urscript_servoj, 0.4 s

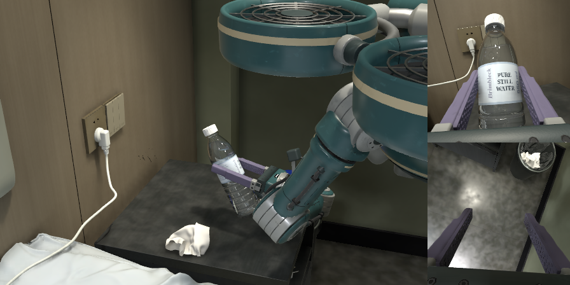R joints -36 70 39 126 86 -78 141, 276 -307 653, 30 28 -91, 86 -49 13, 80. L joints 23 24 -70 86 -67 -98 -79, 413 235 641, 80 58 17, 60 -80 -6, 56. Torso joints 272. Camera -545 724 1199, 81 -40 -42, -45 -90 -2
servoj([-0.6220, 1.2185, 0.6810, 2.1971, 1.4994, -1.3671, 2.4546]) # right
rq_move(0) # right
servoj([0.3974, 0.4213, -1.2235, 1.5071, -1.1720, -1.7156, -1.3745]) # left
rq_move(77) # left
set_torso([0.272])

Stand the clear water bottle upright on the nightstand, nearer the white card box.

servoj([-0.6204, 1.2217, 0.6762, 2.1953, 1.4991, -1.3618, 2.4554]) # right
servoj([0.2303, 0.3147, -1.1946, 1.2780, -1.6209, -1.8065, -1.1945]) # left
rq_move(109) # left
